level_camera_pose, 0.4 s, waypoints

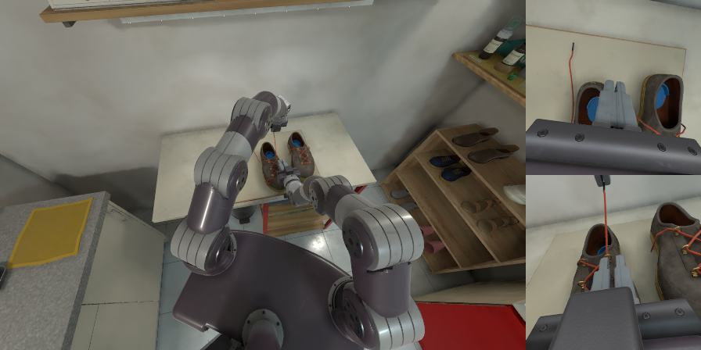R 88 734 532, -24 27 93, 97 1 25, 9. L 51 663 691, -6 90 44, 99 -1 14, 2. Base. Camera 1750, 0 84 54, 100 0 0
R522684383476527593597501525009 L513666423494590544599499514002 B500500500

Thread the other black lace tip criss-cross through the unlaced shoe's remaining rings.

R522684383476528593597501525010 L512663427493587548599499516000
